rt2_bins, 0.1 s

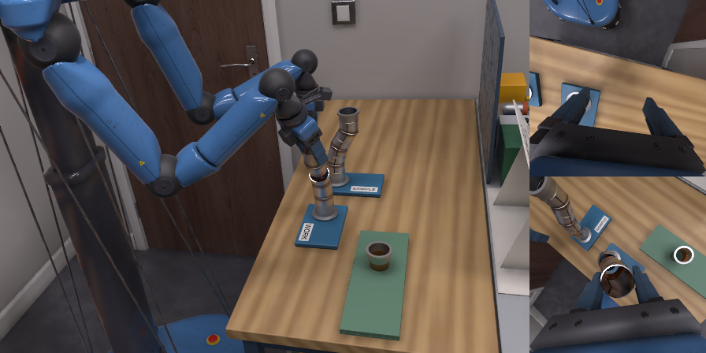R 528 7 243, 23 34 -91, 71 -70 -9, 52. L 457 350 122, 0 0 -100, 0 100 0, 94. Base. Camera 747 -1130 873, -25 83 -51, 97 22 -12

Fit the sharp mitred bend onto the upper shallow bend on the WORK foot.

0 128 129 127 129 129 127 150 128 128 128 128 128 128 0 128 128 128
